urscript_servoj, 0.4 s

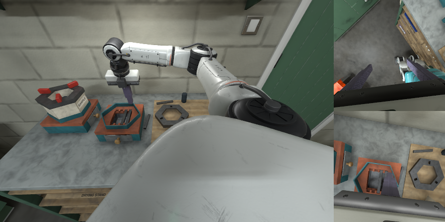R joints 88 63 -83 87 -101 94 83, 514 -444 962, 9 -15 -98, -87 -50 0, 0. L joints -8 136 38 95 -40 105 -149, 348 311 1255, 0 0 -100, 0 -100 0, 128. Torso joints 370. Base. Head -62 41. Camera 109 -74 1347, 35 -66 -66, -88 -47 0
servoj([1.5291, 1.0969, -1.4436, 1.5124, -1.7683, 1.6349, 1.4500]) # right
rq_move(255) # right
servoj([-0.1313, 2.3753, 0.6588, 1.6569, -0.7009, 1.8281, -2.5991]) # left
rq_move(0) # left
set_torso([0.370])
set_base([0.000, 0.000, 0.0000])
set_head([-1.0826, 0.7214])

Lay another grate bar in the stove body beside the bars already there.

servoj([1.5061, 1.1623, -1.4212, 1.5127, -1.7066, 1.5981, 1.4104]) # right
rq_move(211) # right
set_base([0.000, 0.000, -0.0002])
